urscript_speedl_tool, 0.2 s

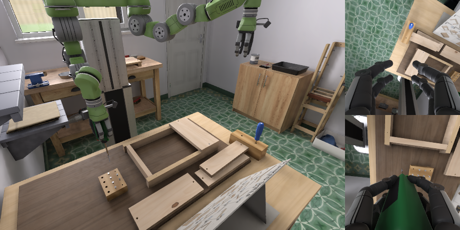R -311 471 620, -1 100 -1, 69 0 -72, 19, tips 20 -17 144, 18 18 146, -18 16 145, -18 -17 145. L 335 184 882, 0 100 0, -52 0 -85, 42, tips 18 29 147, 18 -29 147, -18 -29 146, -18 28 146. Base. Camera 700, -1 52 86, 100 1 0

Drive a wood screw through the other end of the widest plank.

speedl(in_tool([0.002, -0.010, -0.005, 0.00, 0.00, 0.00]), a=5) # right
rq_move(247) # right
set_thumb([0.000, 0.000, 0.000]) # right
set_index([0.000, 0.000, 0.000]) # right
set_middle([0.000, 0.000, 0.000]) # right
set_ring([0.000, 0.000, 0.000]) # right
speedl(in_tool([-0.019, -0.005, -0.005, 0.00, 0.01, 0.00]), a=5) # left
rq_move(170) # left
set_thumb([0.000, 0.000, 0.000]) # left
set_index([0.000, 0.000, 0.000]) # left
set_middle([0.000, 0.000, 0.000]) # left
set_ring([0.000, 0.000, 0.000]) # left
set_base([-0.008, 0.000, 0.00])
